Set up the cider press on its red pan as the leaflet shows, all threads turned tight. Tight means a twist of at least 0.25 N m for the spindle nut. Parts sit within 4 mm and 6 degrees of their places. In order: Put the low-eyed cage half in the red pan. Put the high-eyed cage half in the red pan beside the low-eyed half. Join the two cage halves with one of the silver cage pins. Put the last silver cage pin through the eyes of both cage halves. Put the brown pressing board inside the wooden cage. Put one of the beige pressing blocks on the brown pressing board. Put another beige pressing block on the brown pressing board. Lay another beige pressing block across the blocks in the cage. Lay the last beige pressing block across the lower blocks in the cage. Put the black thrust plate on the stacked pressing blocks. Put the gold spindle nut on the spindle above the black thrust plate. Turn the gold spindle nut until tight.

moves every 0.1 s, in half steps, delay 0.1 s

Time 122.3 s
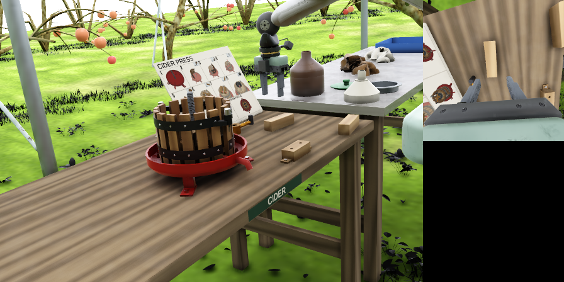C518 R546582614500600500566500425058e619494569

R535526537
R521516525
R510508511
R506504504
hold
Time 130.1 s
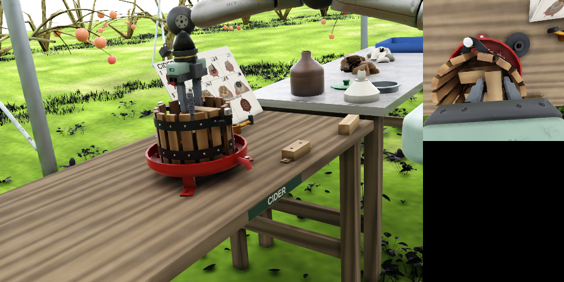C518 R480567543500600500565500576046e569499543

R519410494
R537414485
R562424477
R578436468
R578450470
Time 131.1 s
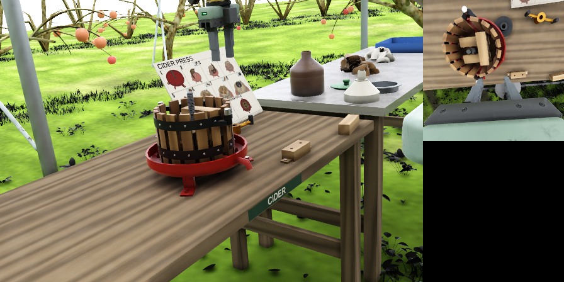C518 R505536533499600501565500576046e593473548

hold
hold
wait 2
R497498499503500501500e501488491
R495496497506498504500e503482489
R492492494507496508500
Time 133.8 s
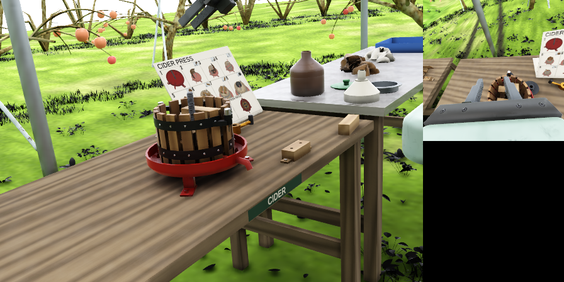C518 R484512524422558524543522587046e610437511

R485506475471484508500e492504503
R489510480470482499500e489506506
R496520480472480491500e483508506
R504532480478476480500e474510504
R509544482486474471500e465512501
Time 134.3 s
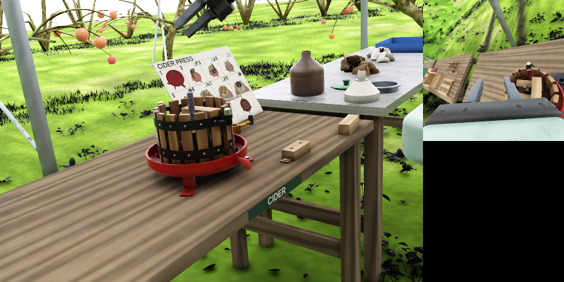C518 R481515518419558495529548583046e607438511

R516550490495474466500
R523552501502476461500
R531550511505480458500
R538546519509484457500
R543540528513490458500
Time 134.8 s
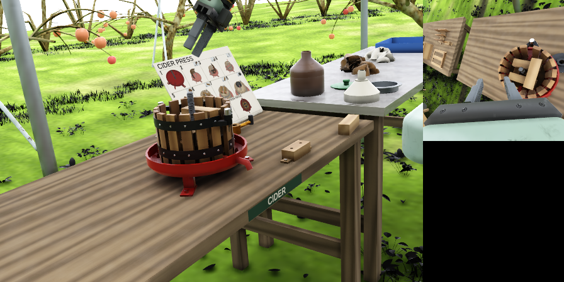C518 R487530517450584476526540588046e594443509

R543528534516494459500e466512475
R542520537517498463500e468512475
R539512535518500466500e474510479
R537506536517502469500e477508482
R532502532515504474500
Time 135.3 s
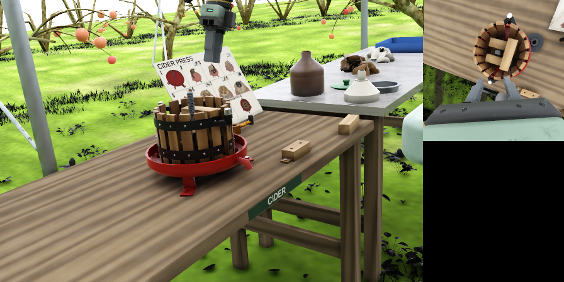C518 R498536526482598488532518593046e588446504

R525498525515504480500
R519496519512502485500
R511496513507502489500
R505498509
hold
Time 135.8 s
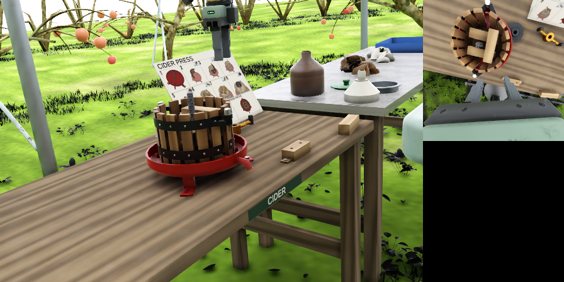C518 R504536533500600500537500593046e584447502

hold
hold
R515510508502494499512
R535520518502486499500
R559532531500474500500
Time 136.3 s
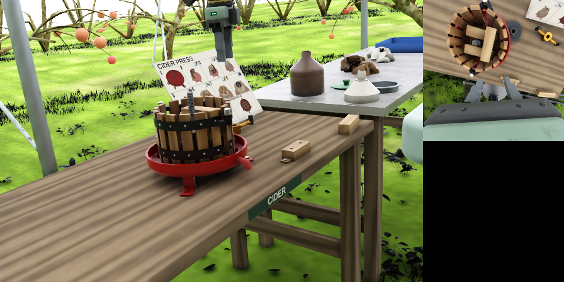C518 R507537534500600500534500594059e585447502

R578544544500464500500
R591552552500460500500
R599556556500458500500
R601558557500456500500
R601556555499456498500
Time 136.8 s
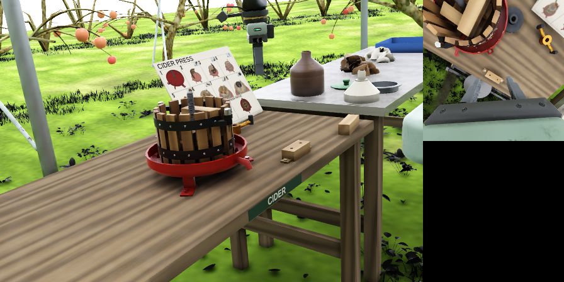C518 R531551547500600500499500600058e595442508

R601556555499456498500
R601556555500456500500
R601556555500456500500
R601558555502456499500
R601558555502456499500
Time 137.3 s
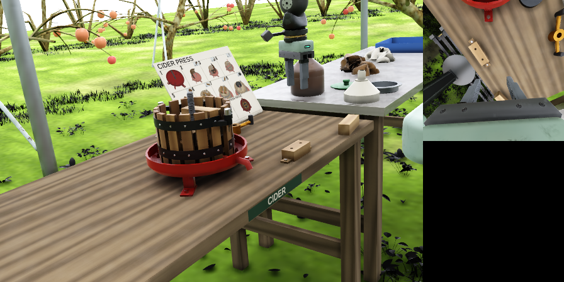C518 R559567563500600500457500590058e604443519

R601556557500456500500
R599556557500456500500
R596556554502456499500
R587548547502462499500
R572540539499468498500
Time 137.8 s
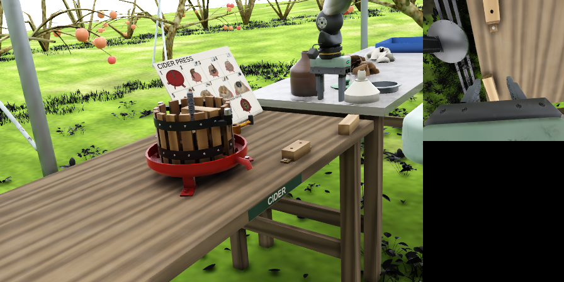C518 R586582578500600500424500565058e616448535

R549528528499478498500
R529518518502486499500
R516508509
R509504503500498500500
hold
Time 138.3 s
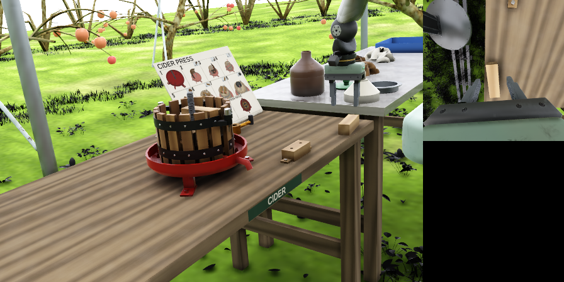C518 R597588584500600501415500552058e623453543

hold
R498500501
hold
hold
R500514500
R501530497
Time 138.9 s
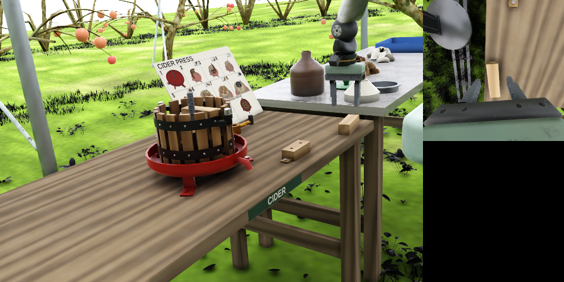C518 R597589584500600501415500552058e623453543

R502544499
R502552499
R500552500e479534526
R499546498e480530522
R501536497500502500500e487524517
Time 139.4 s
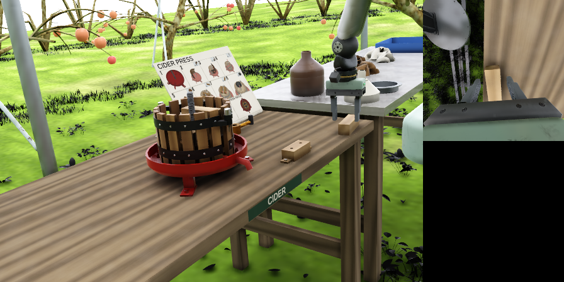C518 R597602584500600500415500552058e619461550

R500526500e490518514
R501514502e494510506
R500504500e498504501
Re502500499
hold
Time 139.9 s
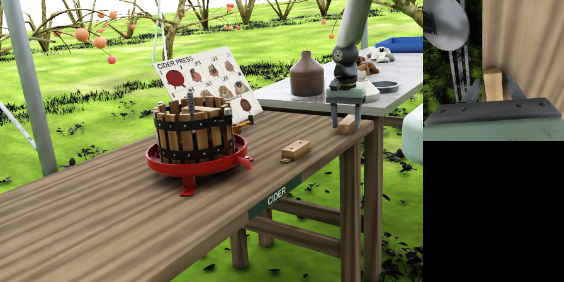C518 R597606583500600500415500553058e617465553

hold
R500500500500500500460
R500500500500500500460
R500500500500500500460
R500500500500500500490
R500500500500500500490
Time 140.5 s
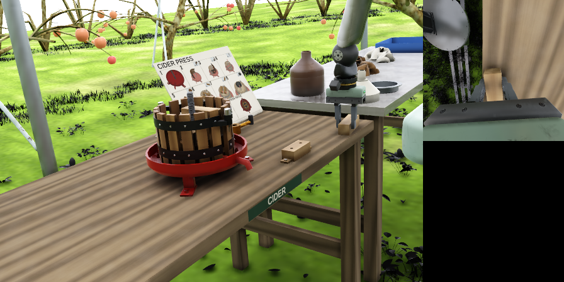C518 R597606583500600500415500553035e617465553

R500500500500500500490
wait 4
R500480500
R497458499
R483432493500506500500
R466412486500514500500
R451398479500518500500
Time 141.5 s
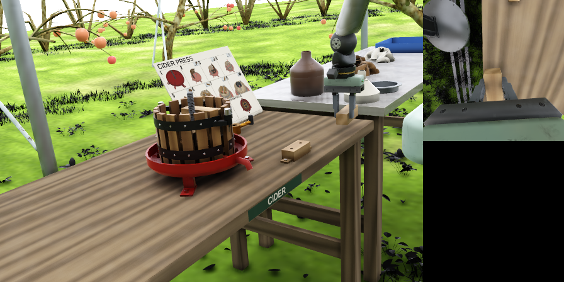C518 R595595582500600500417500556035e619459548

R443392475500522500500e487440424
R439390474498522501500e489444422
R439390474498522501500
R439390476500524500500
R437392475500524500500
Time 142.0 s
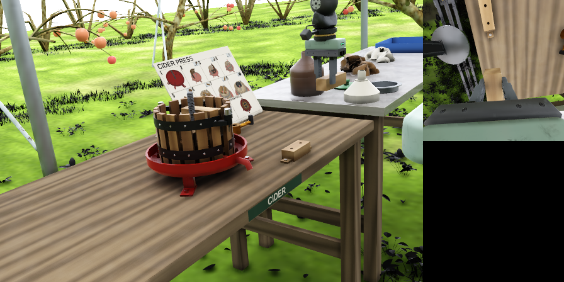C518 R579564576500600500431500572035e617443527

R429398471500526500500
R422412467500530500500
R406438460500536500500
R390462455498540501500
R383486453498544501500
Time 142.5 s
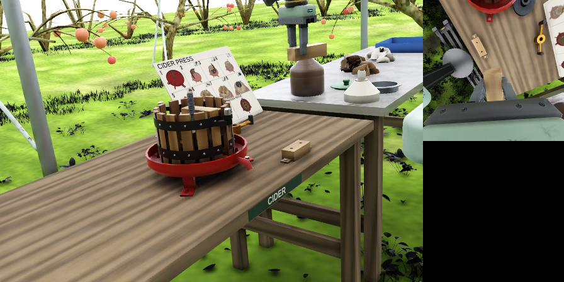C518 R556541566500600500455500590035e614437513

R382498451500546500500
R382500451500546500500
R382500451500544500500
R382500451501546502500
R382500449501546502500
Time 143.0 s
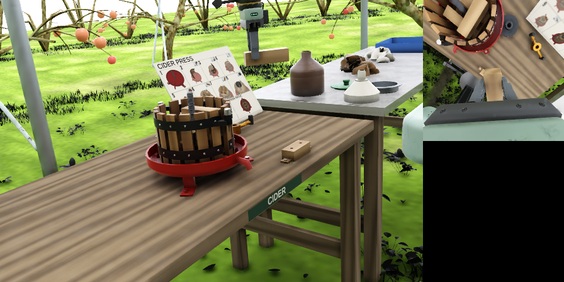C518 R523540552501600500497500600035e597443512

R382500451500544500500
R380502451500546500500
R380502451501546502500
R384502450501544502500
R387510453500544500500
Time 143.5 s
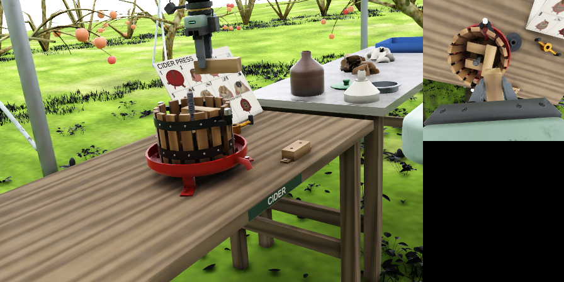C518 R489540538500600500540500592035e574458509

R395524457500540500500
R424546468501528502500
R456560481501518502500
R478552492
R491538499501502502500
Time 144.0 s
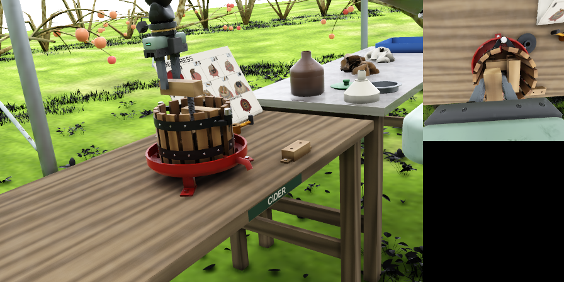C518 R469552529501600500564499577035e555481504

R501518502
R501508502
hold
hold
hold
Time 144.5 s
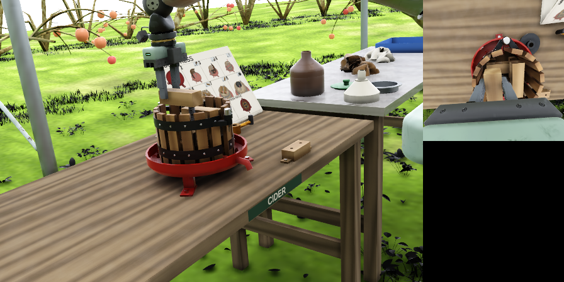C518 R468556529500600500564500576035e554483504

hold
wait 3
R503520501497500499500
R503542501
R501558502
R500564500
